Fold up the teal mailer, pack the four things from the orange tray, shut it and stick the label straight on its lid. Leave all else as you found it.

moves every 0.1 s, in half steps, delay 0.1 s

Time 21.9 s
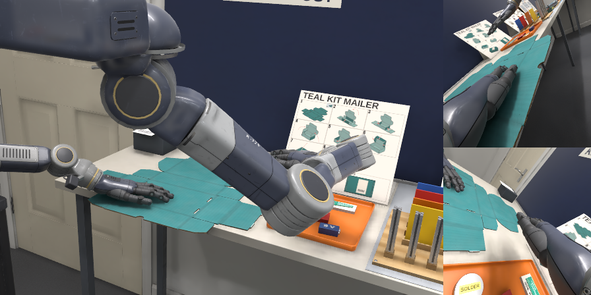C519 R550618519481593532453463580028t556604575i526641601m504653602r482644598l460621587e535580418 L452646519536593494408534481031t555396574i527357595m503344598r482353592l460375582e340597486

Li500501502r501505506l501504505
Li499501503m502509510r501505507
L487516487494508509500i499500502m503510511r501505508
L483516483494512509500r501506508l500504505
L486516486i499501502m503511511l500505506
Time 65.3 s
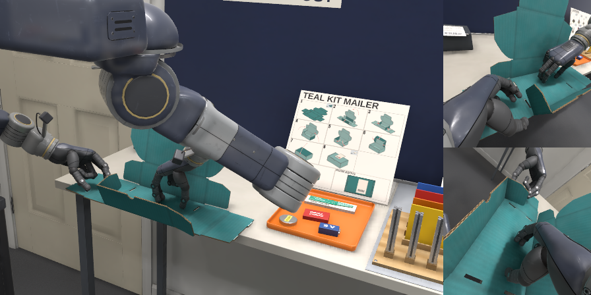C519 R476630517502600503415500552055t515513624i523585625m507583625r490541565l479540558e534578435 L426624527557567452436500423039t515481624i524426626m506426625r490460566l479461560e317559500

L517512597t500499500e543518556
L536510594500504503500
L548508594501506501500
L553506591501506501500e576530560
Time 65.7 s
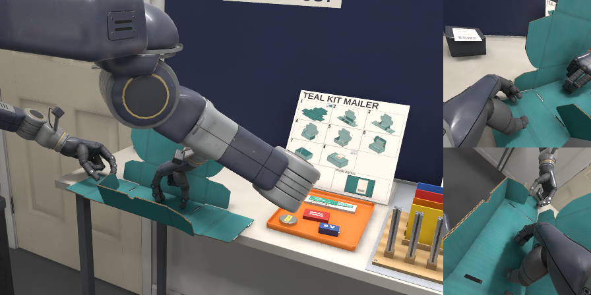C519 R476630517501600503415500552055t515513624i523585625m507583625r490541565l479540558e534578435 L430627551556566450434500425035t515478624i523428626m506427625r490460566l479461560e330565514

L552506587501506501500e581524557
L554506562501504501500
L560506522
L549504487
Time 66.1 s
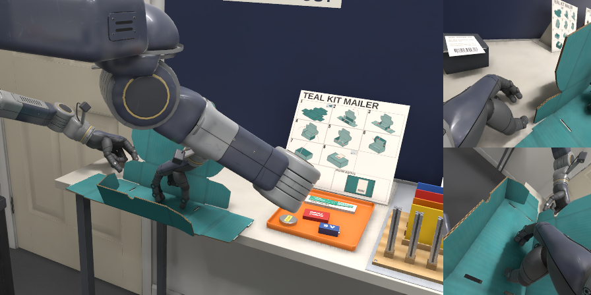C519 R476631517501600503415500552056t515513624i523585625m507583625r490541565l479540558e534578435 L440628566554566448431500428035t515478624i523428626m506427625r490460566l479461560e344569523

L525500463501496499500
L501498448499492496500e464502476
L482496441494488494500e447500462
L487490439494480492500e446502455
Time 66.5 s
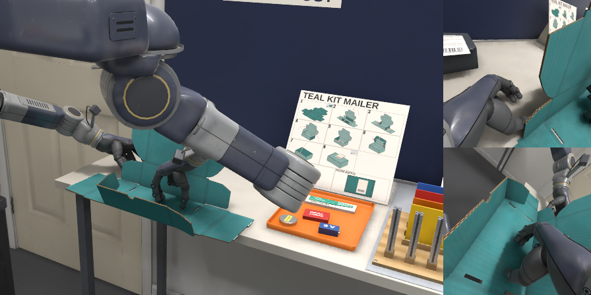C519 R476630517502600503415500552056t515513624i523585625m507583625r490541565l479540558e534578435 L446628560556565449433500426035t515478624i523428626m506427625r490460566l479461560e343569521

L506484442493474490500
L531482449490474485500t500502500
L550486463490480482500t501502500
L561494484488488483500t502502500
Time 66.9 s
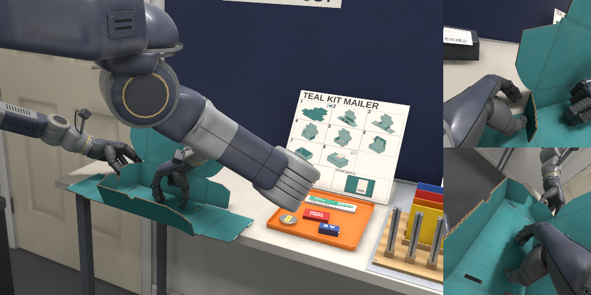C519 R476630517502600503415500552056t515513624i523585625m507583625r490541565l479540558e534578435 L449624547572555458449501414035t513478624i523428626m506427625r490460566l479461560e334573512

L561504509491496486500
L550510521496500490500t503500500
L534510517497500494500
L508506500500498500500t502498500
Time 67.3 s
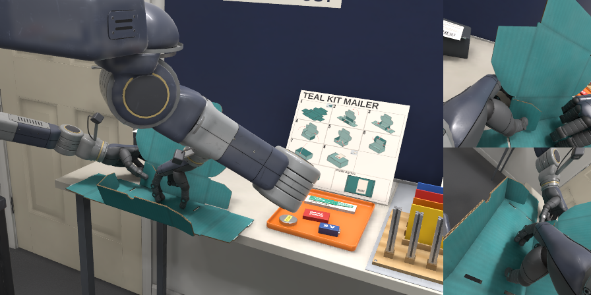C519 R476630517501600503415500552056t515513624i523585625m507583625r490541565l479540558e534578435 L461625548578546457451500413038t515481624i523428626m506427625r490460566l479461560e343582512

L477502478503500506500t501497500e473480499
L460498469506506508500
L456496482506516508500t499498500
L456494499506526511500
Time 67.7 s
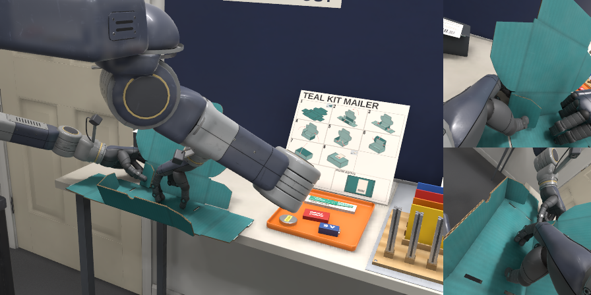C519 R476630517502600503415500552056t515514624i523585625m506583625r490541565l479540558e534578435 L455625544575550456449500414036t517479624i523428626m506427625r490460566l479461560e337577511

L456494516507532513500t499500500
L459492525507530510500
L465492524507526510500i500501499e505472524
L478494514504518507500e506476520
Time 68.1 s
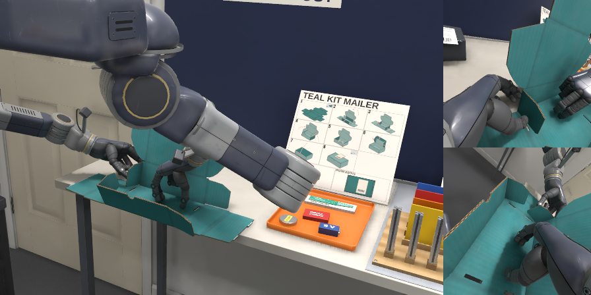C519 R476630517501600503415500552056t515513624i523585625m507583625r490541565l479540558e534578435 L445624548559558444431500427036t516478624i524427626m506427625r490460566l479461560e337571516

L492496506
hold
hold
R507500493 L490496490509506503500t499501500i500499500
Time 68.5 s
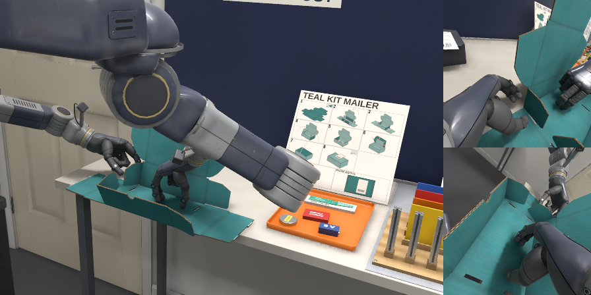C519 R476630517502600503415500552056t515513624i523585625m507583625r490541565l479540558e534578435 L443623549555560442427500431035t516478624i524428625m506427625r490460566l479461560e337570517

R507476493i501499500 L476490479516514507500t499502500m500499500
R504454493l500500501 L464484471520520508500
R501442487501502499500t500501500i500498500m500498500r500500501 L457480464526522508500t500502500i500498500m500498500
R504432482500506500500t500505500e520468494 L451480464527524510500e464462488
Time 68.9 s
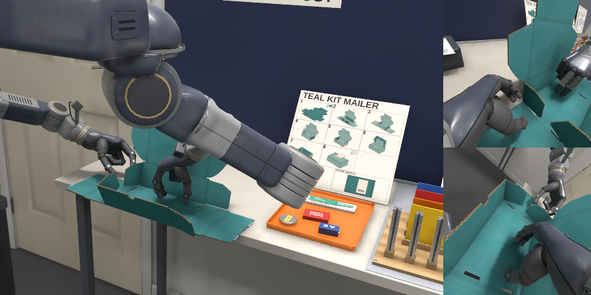C519 R477626516503600502415502552058t515511624i524584625m507583625r490541565l479540558e535576435 L438622546547568443421503439037t515480624i524427625m506427625r490460566l479461560e333566515

R510426473497510503500t500502500i500497500m500498500e522466488 L451482464526526511500t500502500i500498500m500498500e469458489
R518442464493516507500t500506500i500497500m500498500e518480467 L453484468524526510500e470464485
R522464454490520513500t500501500 L456482468526524508500t500502500i500498500m500498500e473466482
R523482447487524516500t500504500m500498500 L466482472527526510500
